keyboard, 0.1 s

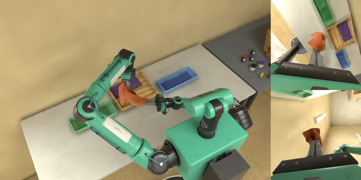R 37 1291 972, -98 -16 -9, 9 1 -100, 2. L -67 1092 966, 0 100 0, 16 0 99, 3. Base. Camera 1566, -2 77 64, 100 2 0

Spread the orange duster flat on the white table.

R> d11 r7 w5 i1 q1 l3 x2 L> a2 f4 s2 e3 x2
